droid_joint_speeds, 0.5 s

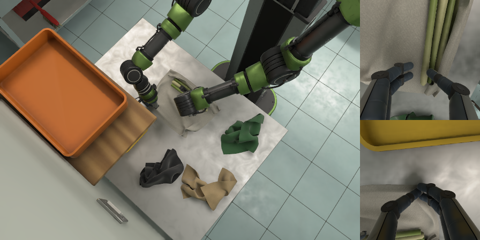R joints 6 7 64 39 -78 73, 472 -198 841, 0 -3 -100, 0 -100 3, 0, tips 0 -6 145, 12 3 146, -12 4 147. L joints -35 14 55 26 -104 36, 346 -31 849, -7 0 -100, -100 -4 7, 26, tips 0 22 145, 12 -21 147, -12 -21 147. Torso joints 842. Base. Camera 729 210 2141, -21 -19 -96, -66 75 0

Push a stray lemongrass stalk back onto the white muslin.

[0.00, 0.00, -0.01, 0.00, 0.00, 0.00, 1.00, 0.000, 0.000, 0.000, 0.000, 0.000, 0.000, 0.000, 0.000, 0.000, 0.02, 0.07, -0.14, -0.02, 0.05, -0.05, 0.80, 0.000, 0.000, 0.000, 0.000, 0.000, 0.000, 0.000, 0.000, 0.000, 0.000, 0.000, 0.000, 0.000]
